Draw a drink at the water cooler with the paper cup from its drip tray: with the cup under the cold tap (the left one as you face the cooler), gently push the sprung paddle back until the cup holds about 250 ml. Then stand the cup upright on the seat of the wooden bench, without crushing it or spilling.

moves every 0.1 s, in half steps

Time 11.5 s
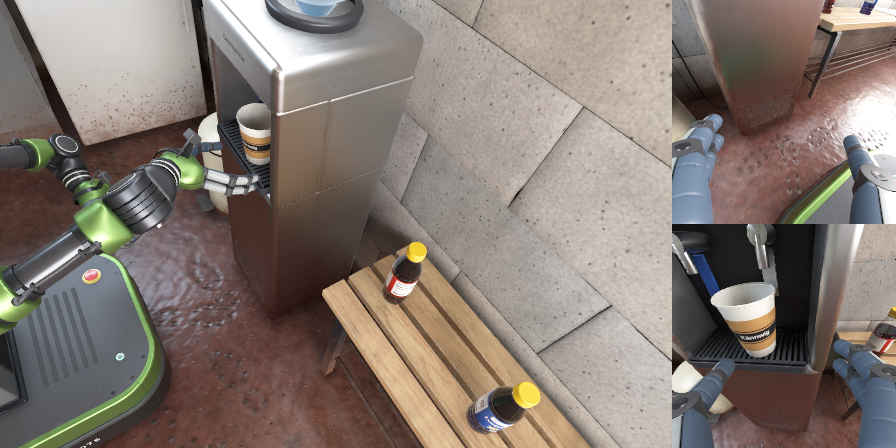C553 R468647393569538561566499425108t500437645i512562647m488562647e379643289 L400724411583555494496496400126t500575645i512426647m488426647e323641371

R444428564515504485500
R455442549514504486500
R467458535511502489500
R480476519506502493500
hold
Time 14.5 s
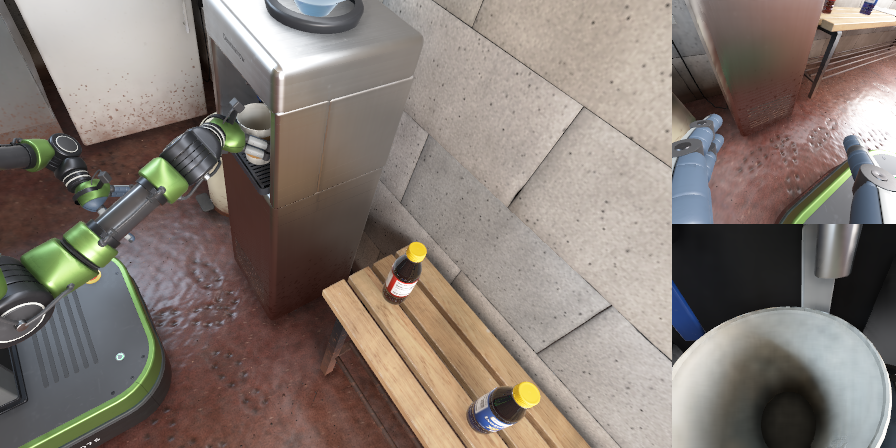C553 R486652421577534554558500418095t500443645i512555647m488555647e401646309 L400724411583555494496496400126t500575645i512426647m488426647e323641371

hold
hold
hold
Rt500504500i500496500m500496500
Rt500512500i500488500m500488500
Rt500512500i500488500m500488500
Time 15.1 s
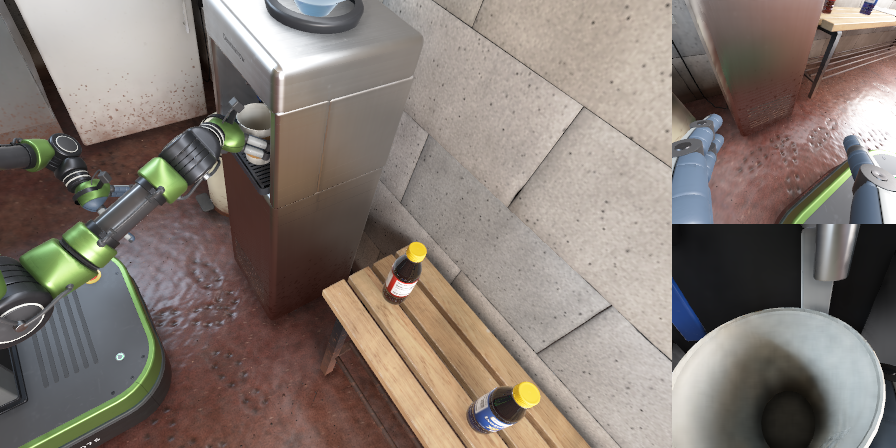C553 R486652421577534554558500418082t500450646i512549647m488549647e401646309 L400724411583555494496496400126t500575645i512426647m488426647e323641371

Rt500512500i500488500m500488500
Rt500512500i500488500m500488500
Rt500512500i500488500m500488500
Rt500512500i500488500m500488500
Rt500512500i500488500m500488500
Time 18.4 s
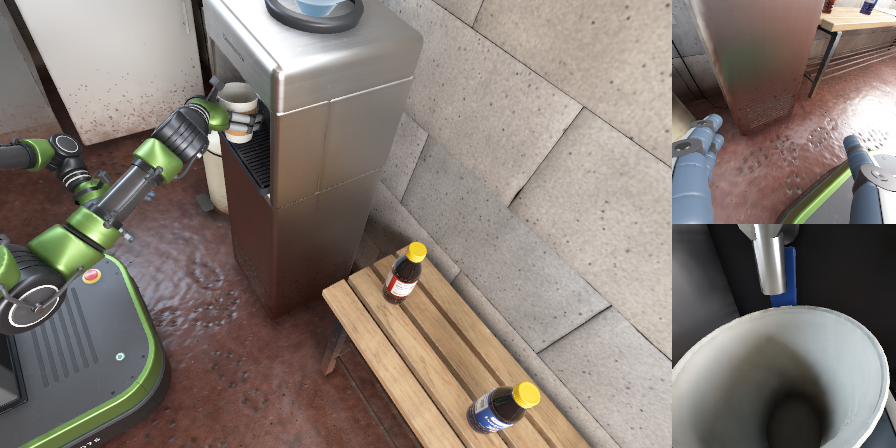C553 R472650437567534566571499429036t500474645i512527646m488525646e403645314 L400724411583555494496496400126t500575645i512426647m488426647e323641371

hold
Ri500497500m500497500
hold
R503498501
R509498505
R517498510
R521498513
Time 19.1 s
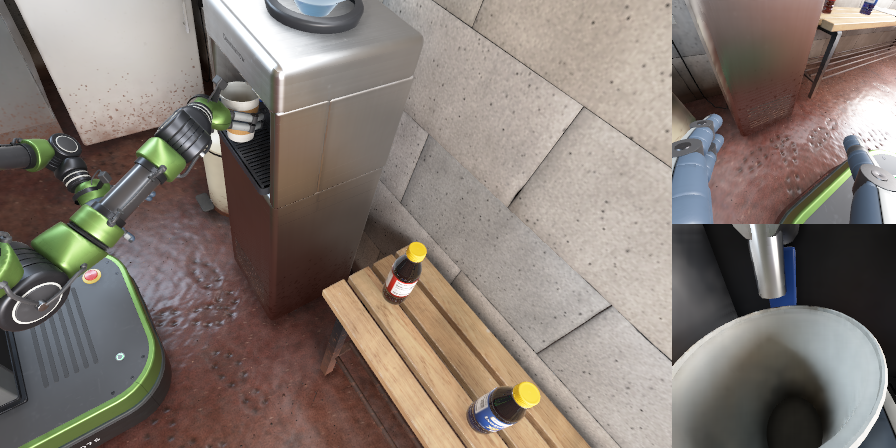C553 R474650438566534567571500429034t500474645i512525646m488524646e404645316 L400724411583555494496496400126t500575645i512426647m488426647e323641371

R523498514
R523498514t500504500m500497499
R520498511
R515498509
hold
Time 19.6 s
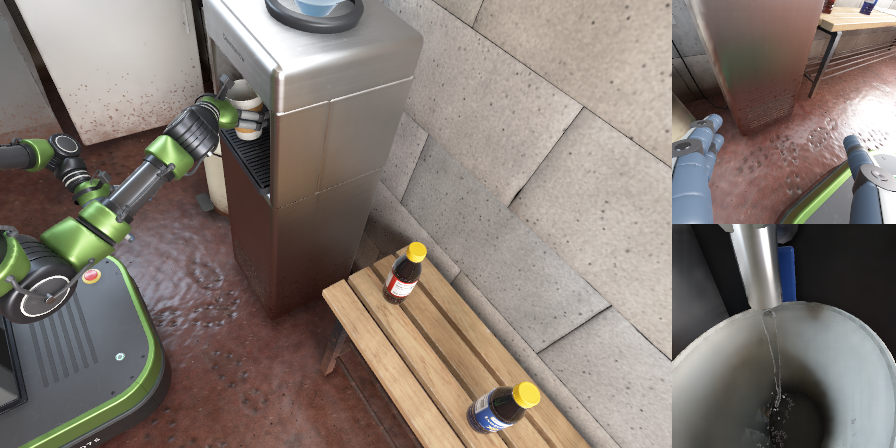C553 R477650440567533567571499429033t500474645i512526646m488523645e406644318 L400724411583555494496496400126t500575645i512426647m488426647e323641371

Ri500496500m500499500
hold
hold
hold
hold
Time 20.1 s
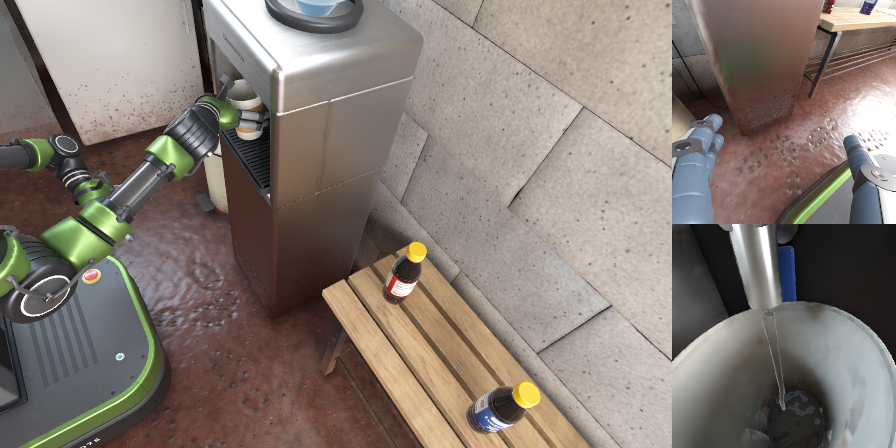C553 R477650440567532567571499429033t500474645i512525646m488523646e406644318 L400724411583555494496496400126t500575645i512426647m488426647e323641371

hold
hold
hold
hold
hold
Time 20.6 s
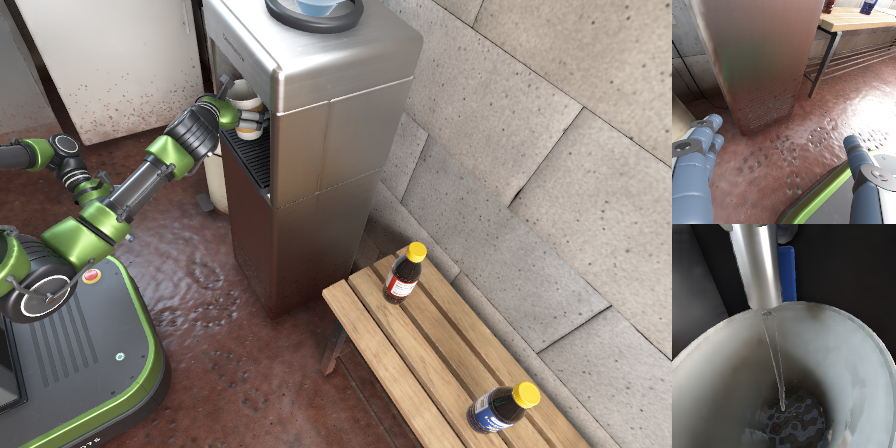C553 R477650440567532567571499429033t500474645i512524646m488523646e406644318 L400724411583555494496496400126t500575645i512426647m488426647e323641371

hold
hold
hold
hold
hold
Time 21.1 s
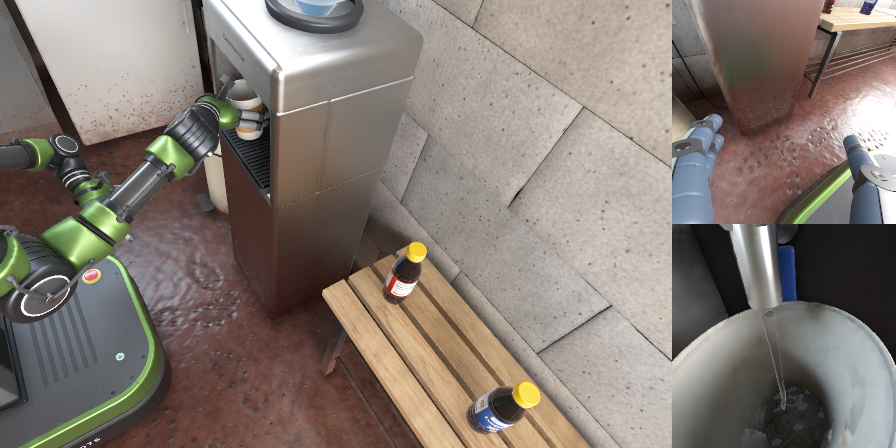C553 R477650440567532567571499429033t500474645i512524646m488523646e406644318 L400724411583555494496496400126t500575645i512426647m488426647e323641371

hold
hold
hold
hold
hold
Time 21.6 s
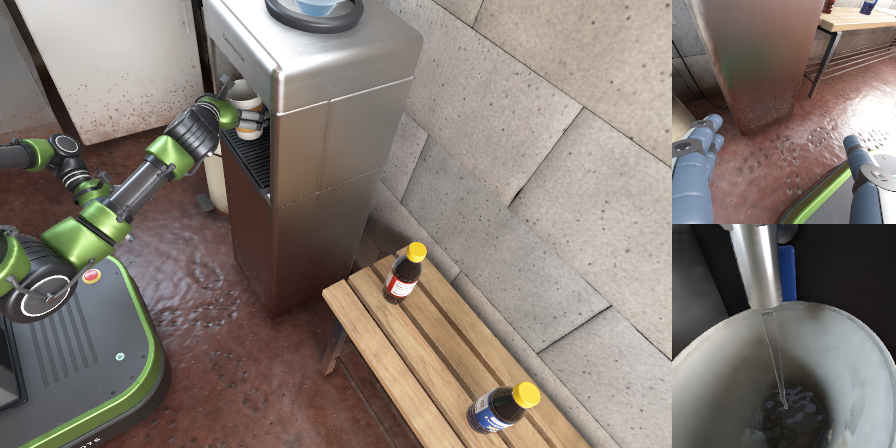C553 R477650440567532567571499429033t500474645i512524646m488523646e406644318 L400724411583555494496496400126t500575645i512426647m488426647e323641371

hold
hold
hold
hold
hold
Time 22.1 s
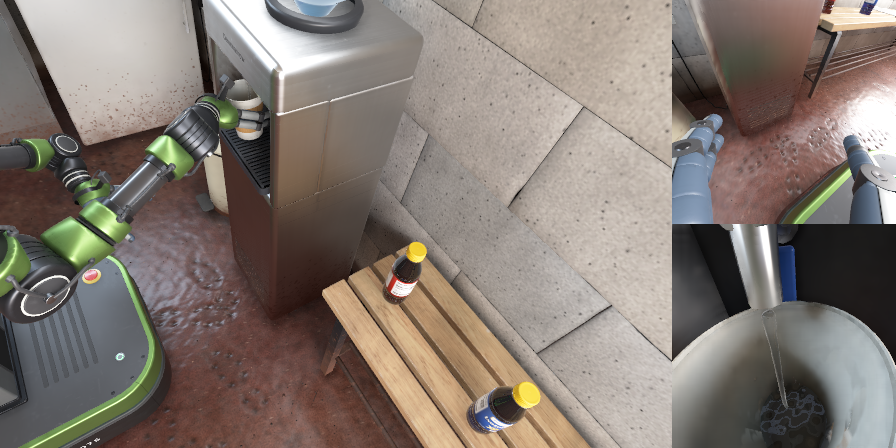C553 R477650440567532567571499429033t500474645i512524646m488523646e406644318 L400724411583555494496496400126t500575645i512426647m488426647e323641371

hold
hold
hold
hold
hold
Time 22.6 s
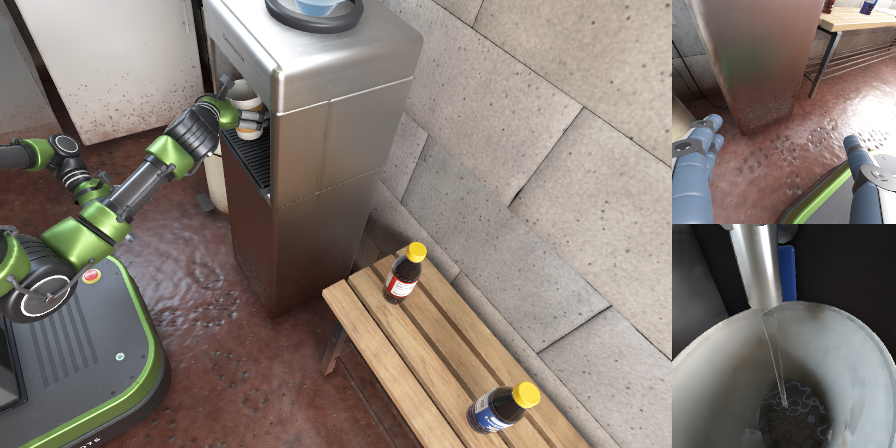C553 R477650440567532567571499429033t500474645i512524646m488523646e406644318 L400724411583555494496496400126t500575645i512426647m488426647e323641371

hold
hold
hold
hold
hold
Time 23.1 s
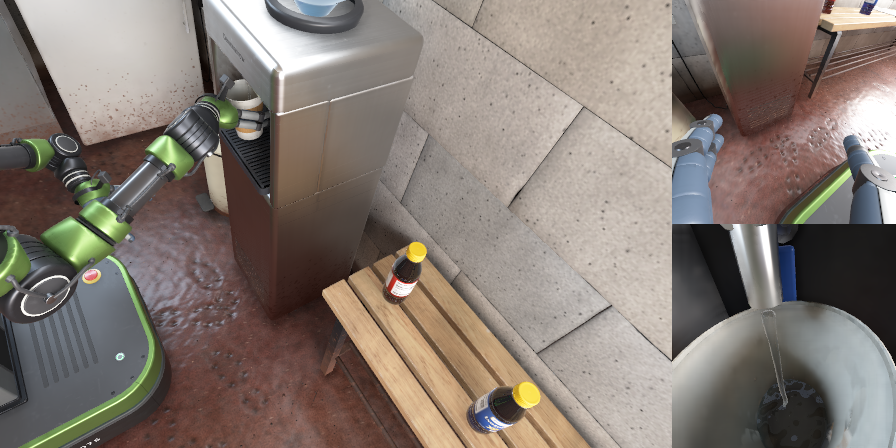C553 R477650440567532567571499429033t500474645i512524646m488523646e406644318 L400724411583555494496496400126t500575645i512426647m488426647e323641371

hold
hold
hold
hold
hold
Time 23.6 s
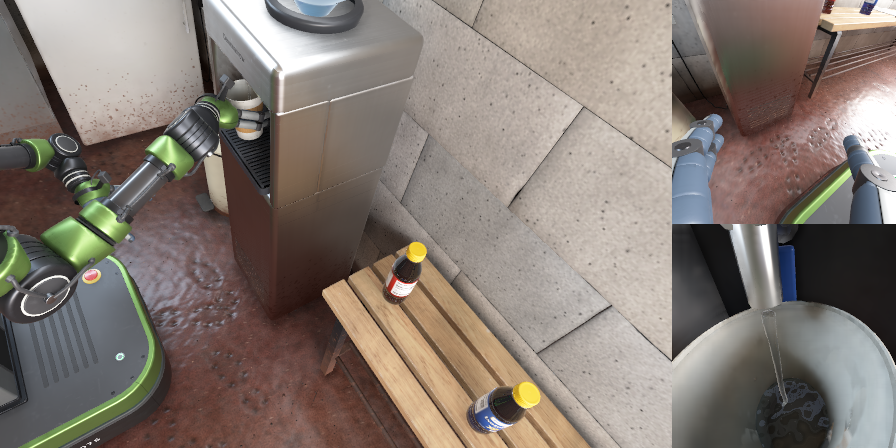C553 R477650440567532567571499429033t500474645i512524646m488523646e406644318 L400724411583555494496496400126t500575645i512426647m488426647e323641371

hold
hold
hold
hold
hold
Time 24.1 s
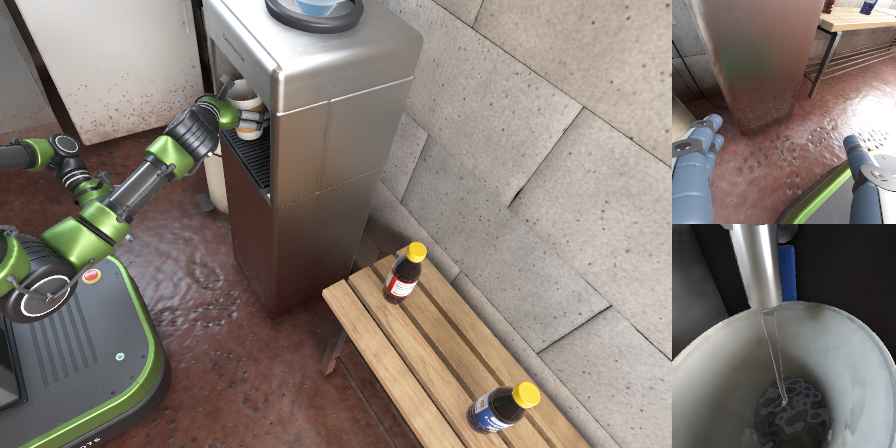C553 R477650440567532567571499429033t500474645i512524646m488523646e406644318 L400724411583555494496496400126t500575645i512426647m488426647e323641371

hold
hold
hold
hold
hold
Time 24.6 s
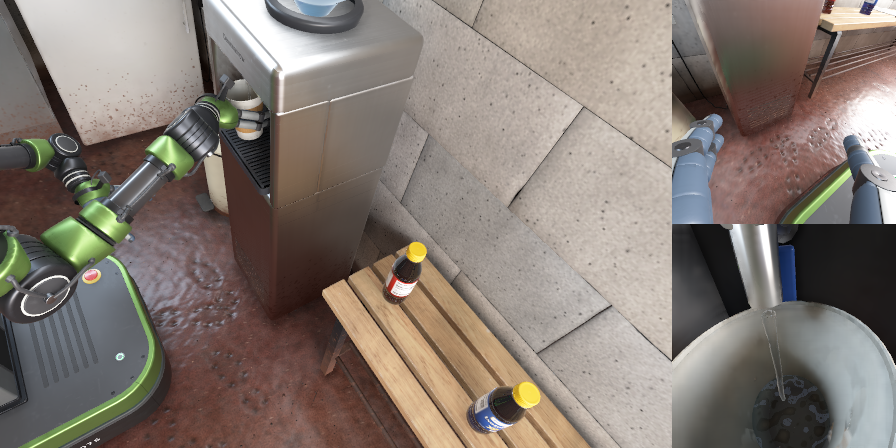C553 R477650440567532567571499429033t500474645i512524646m488523646e406644318 L400724411583555494496496400126t500575645i512426647m488426647e323641371

hold
hold
hold
hold
hold
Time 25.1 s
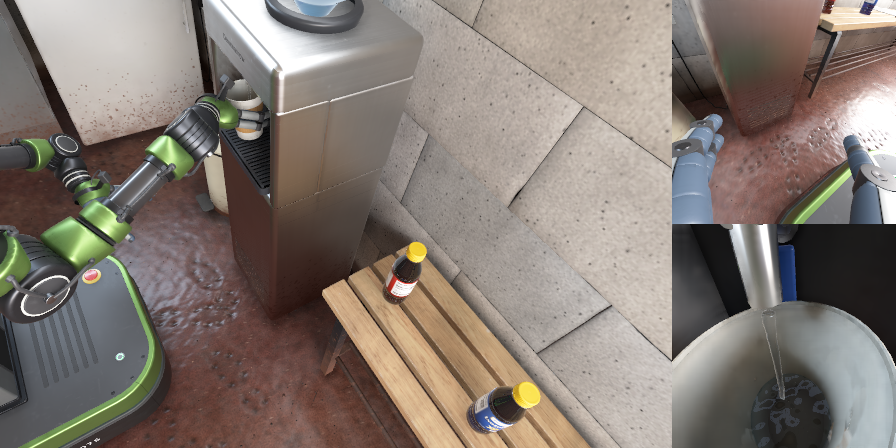C553 R477650440567532567571499429033t500474645i512524646m488523646e406644318 L400724411583555494496496400126t500575645i512426647m488426647e323641371

hold
hold
hold
hold
hold
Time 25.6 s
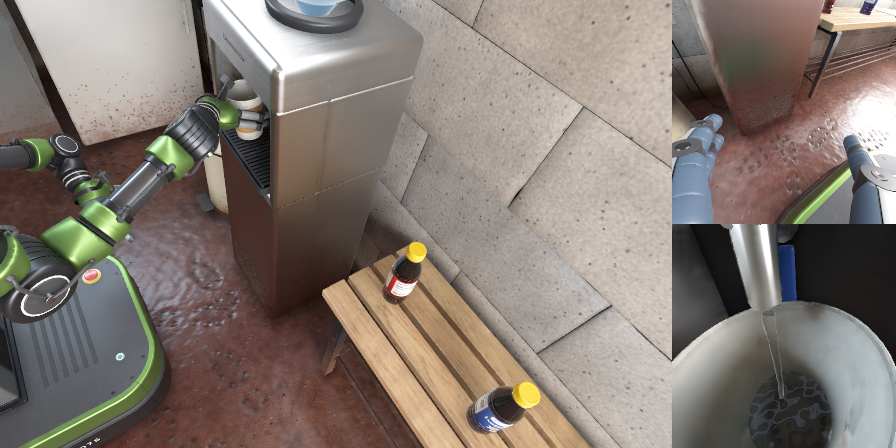C553 R477650440567532567571499429033t500474645i512524646m488523646e406644318 L400724411583555494496496400126t500575645i512426647m488426647e323641371

hold
hold
hold
hold
hold
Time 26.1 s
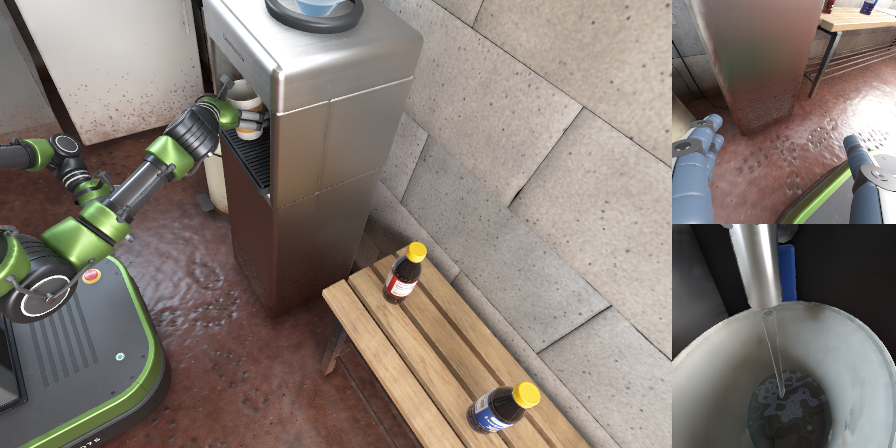C553 R477650440567532567571499429033t500474645i512524646m488523646e406644318 L400724411583555494496496400126t500575645i512426647m488426647e323641371

hold
hold
hold
hold
hold
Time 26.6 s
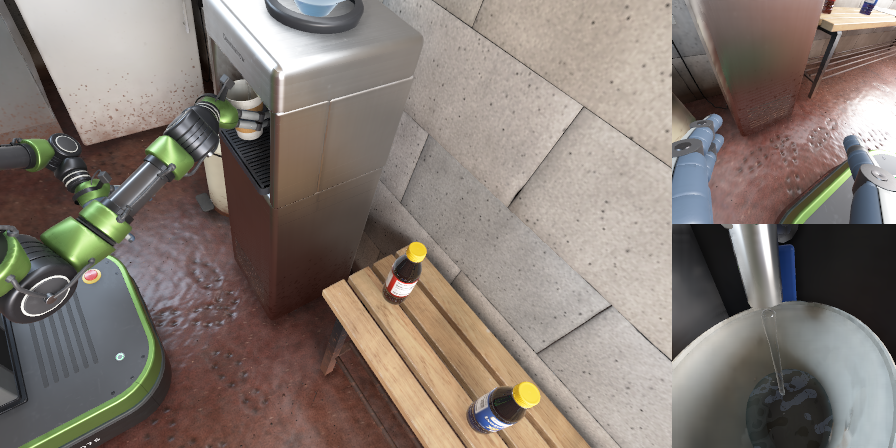C553 R477650440567532567571499429033t500474645i512524646m488523646e406644318 L400724411583555494496496400126t500575645i512426647m488426647e323641371

hold
hold
hold
hold
hold
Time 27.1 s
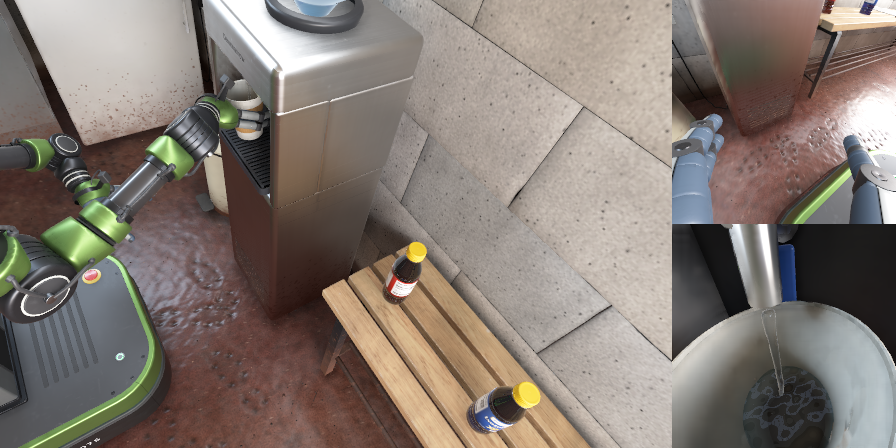C553 R477650440567532567571499429033t500474645i512524646m488523646e406644318 L400724411583555494496496400126t500575645i512426647m488426647e323641371

hold
hold
hold
hold
hold
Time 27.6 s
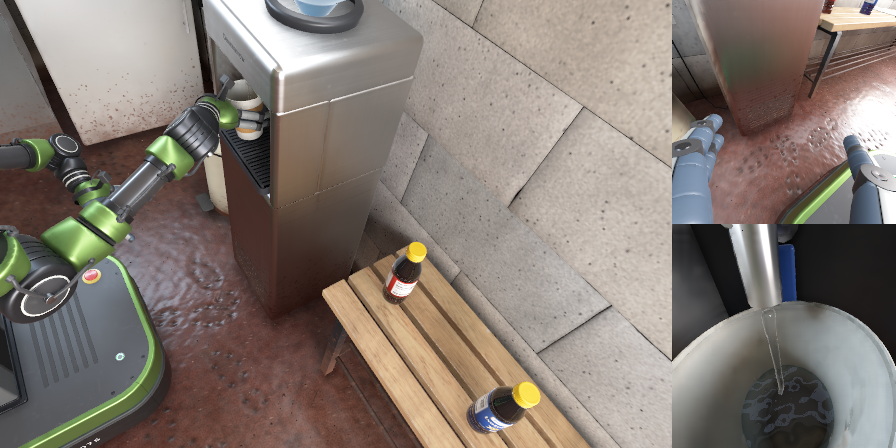C553 R477650440567532567571499429033t500474645i512524646m488523646e406644318 L400724411583555494496496400126t500575645i512426647m488426647e323641371

hold
hold
hold
hold
hold
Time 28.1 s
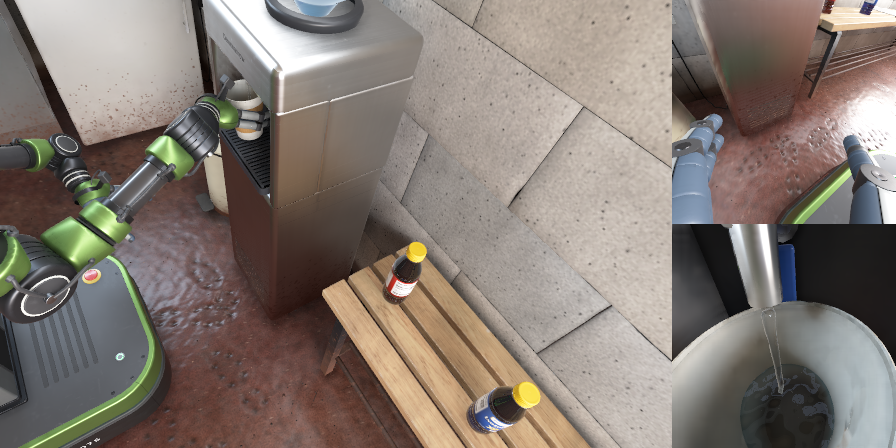C553 R477650440567532567571499429033t500474645i512524646m488523646e406644318 L400724411583555494496496400126t500575645i512426647m488426647e323641371

hold
hold
hold
hold
hold
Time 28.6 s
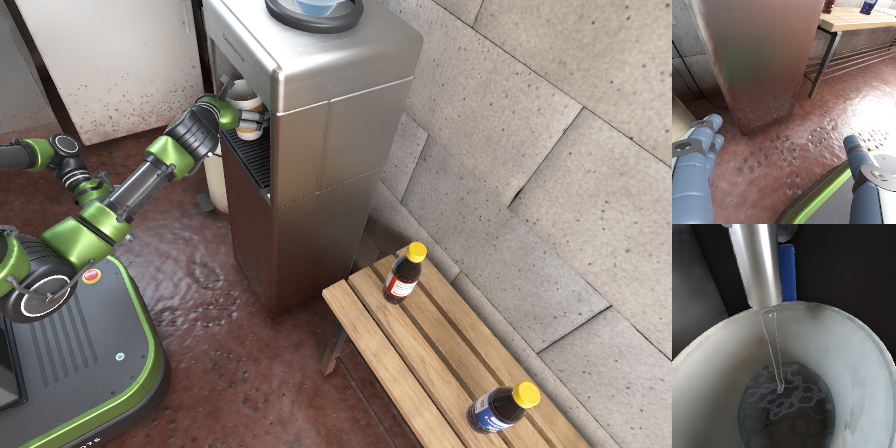C553 R477650440567532567571499429033t500474645i512524646m488523646e406644318 L400724411583555494496496400126t500575645i512426647m488426647e323641371

hold
hold
hold
hold
hold
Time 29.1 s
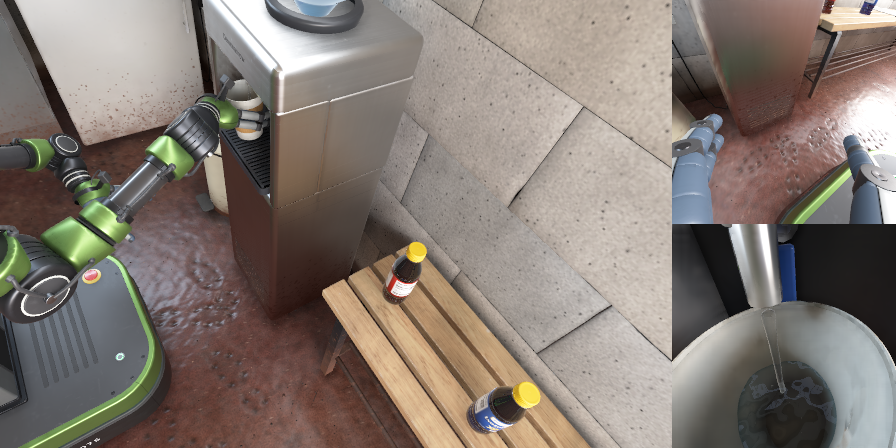C553 R477650440567532567571499429033t500474645i512524646m488523646e406644318 L400724411583555494496496400126t500575645i512426647m488426647e323641371

hold
hold
hold
hold
hold
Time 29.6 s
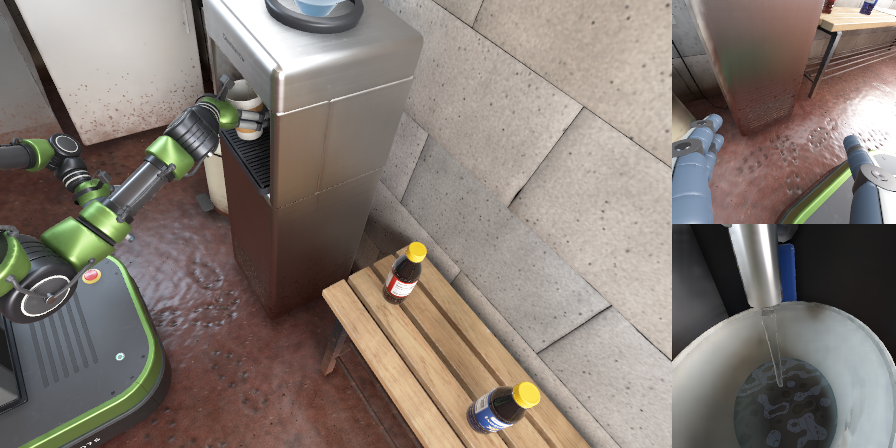C553 R477650440567532567571499429033t500474645i512524646m488523646e406644318 L400724411583555494496496400126t500575645i512426647m488426647e323641371

hold
hold
hold
hold
hold
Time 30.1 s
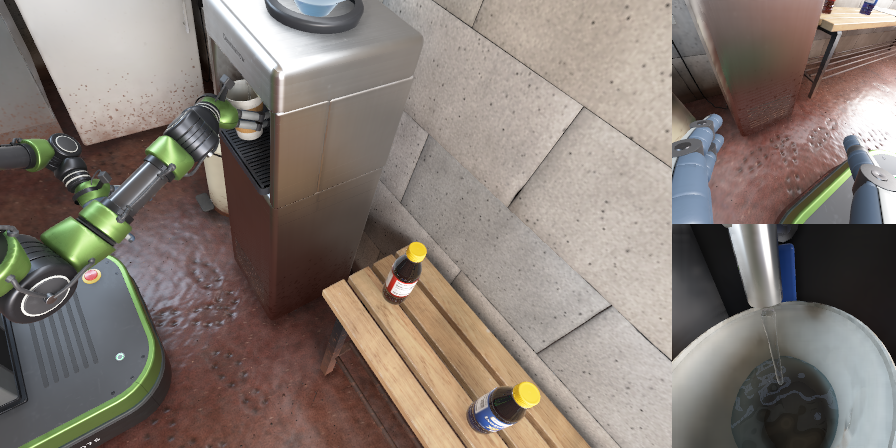C553 R477650440567532567571499429033t500474645i512524646m488523646e406644318 L400724411583555494496496400126t500575645i512426647m488426647e323641371

hold
hold
hold
hold
hold
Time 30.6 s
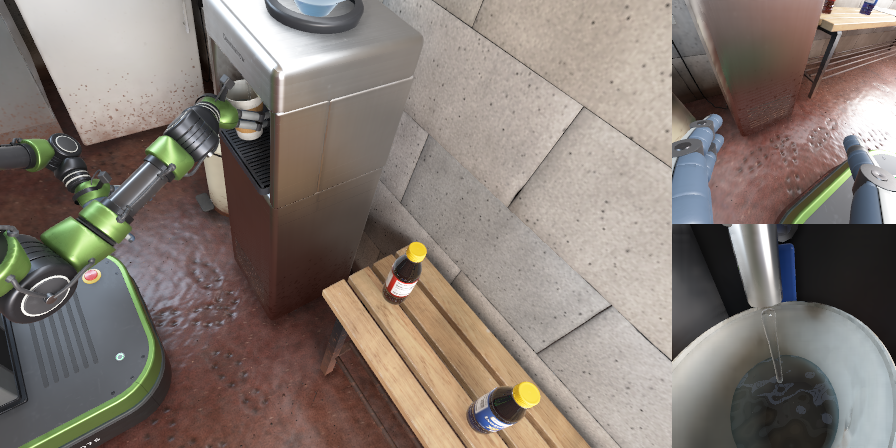C553 R477650440567532567571499429033t500474645i512524646m488523646e406644318 L400724411583555494496496400126t500575645i512426647m488426647e323641371

hold
hold
hold
hold
hold
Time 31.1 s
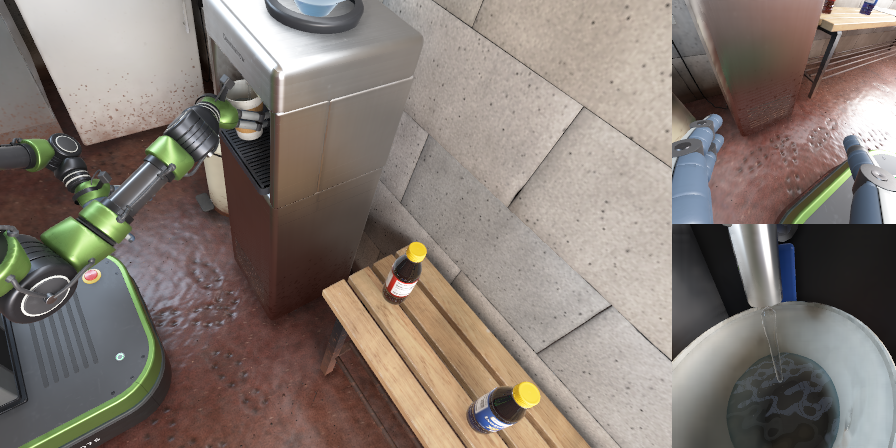C553 R477650440567532567571499429033t500474645i512524646m488523646e406644318 L400724411583555494496496400126t500575645i512426647m488426647e323641371

hold
hold
hold
hold
hold
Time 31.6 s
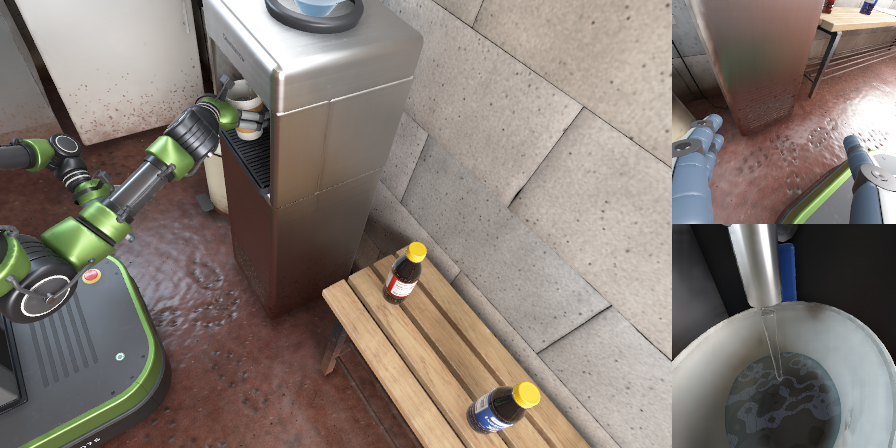C553 R477650440567532567571499429033t500474645i512524646m488523646e406644318 L400724411583555494496496400126t500575645i512426647m488426647e323641371

hold
hold
hold
hold
hold
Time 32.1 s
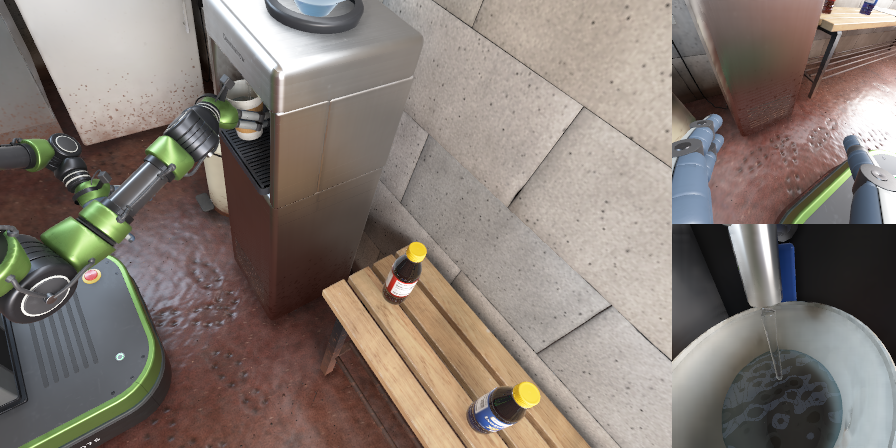C553 R477650440567532567571499429033t500474645i512524646m488523646e406644318 L400724411583555494496496400126t500575645i512426647m488426647e323641371

hold
hold
R501494497
R495494493
R487494488
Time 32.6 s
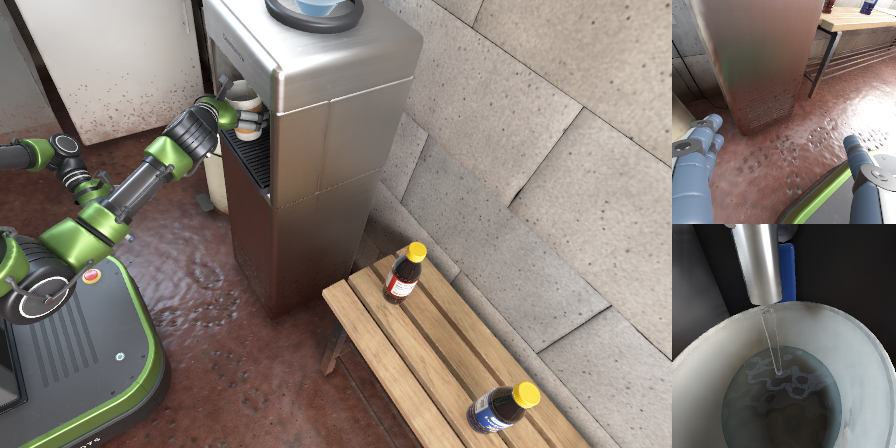C553 R477650440567533567571499429033t500474645i512524646m488523646e406644318 L400724411583555494496496400126t500575645i512426647m488426647e323641371

R481494486
R479496485
R481496486
R485496491
hold
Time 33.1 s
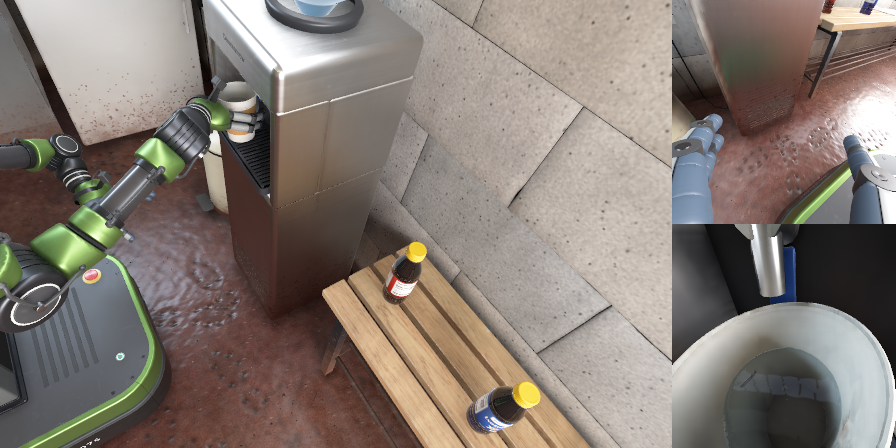C553 R473650437567534567571500429031t500475645i512524646m488523646e404645315 L400724411583555494496496400126t500575645i512426647m488426647e323641371

hold
hold
R489496489
R477494477501500502500i500499500m500498500
R459494458
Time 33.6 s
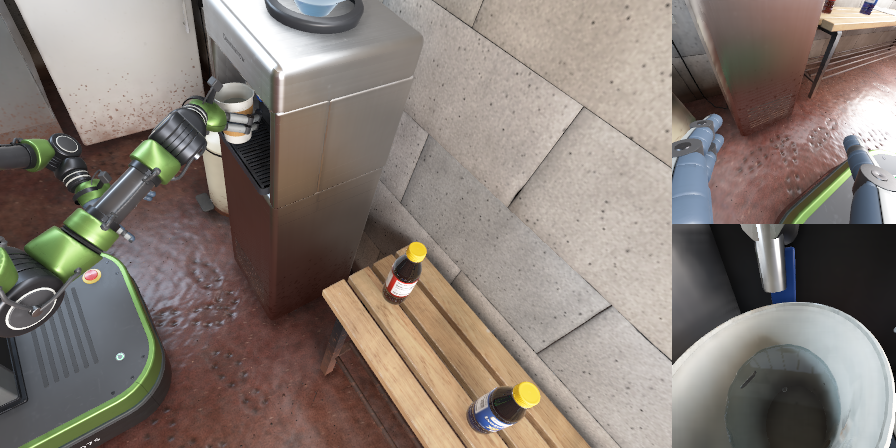C553 R471650435566534567571500429031t500475645i512524646m488523646e402645313 L400724411583555494496496400126t500575645i512426647m488426647e323641371

R445492445503498503500
R435496432504496505500
R436496423507496506500
R453500411508496508500
R476504400
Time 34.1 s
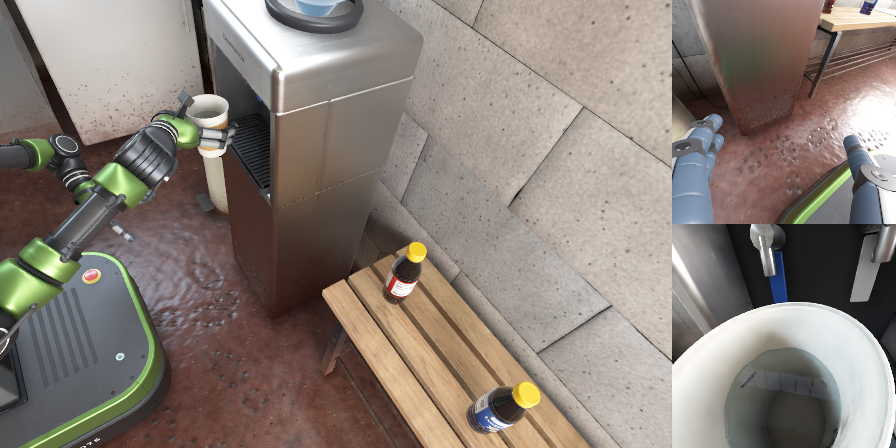C553 R459649420563534569572505431031t500475645i512524646m488522646e393646298 L400724411583555494496496400126t500575645i512426647m488426647e323641371

R509508386505498507500
R536512377
R559512376503500503500
R571512378503500501500
R579514381503502501500
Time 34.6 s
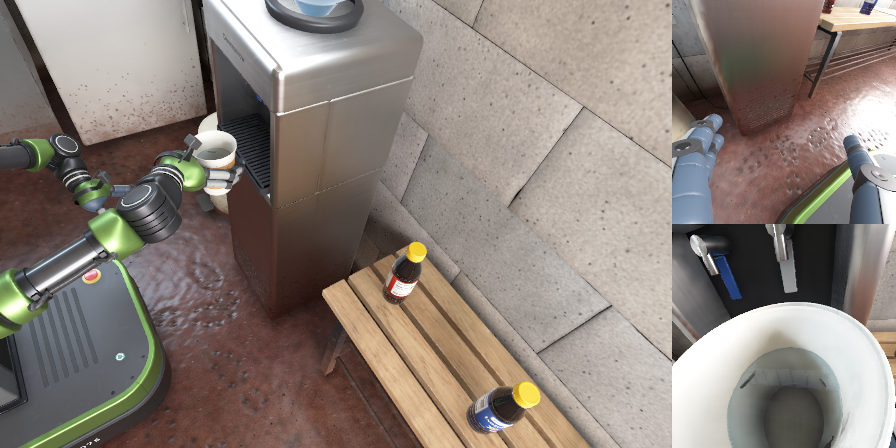C553 R467652397562534571573509432031t500475645i512524646m488522646e380643290 L400724411583555494496496400126t500575645i512426647m488426647e323641371

R581516382501504502500
R585518385501508502500
R587518386501510502500
R591522389501516502500
R594524392498520501500
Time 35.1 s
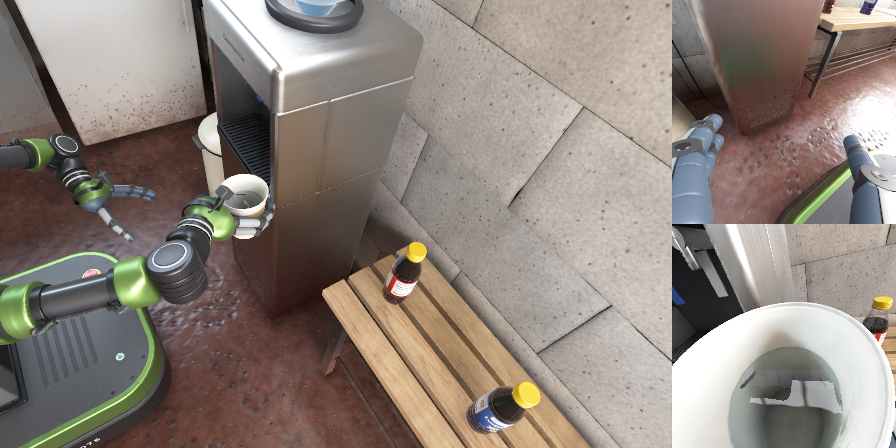C553 R487656371566533568569511428031t500475645i512524646m488522646e378644299 L400724411583555494496496400126t500575645i512426647m488426647e323641371

R596526398498526501500
R600528402498532501500
R606528411498534501500
R614528419498536501500
R619526427498536501500
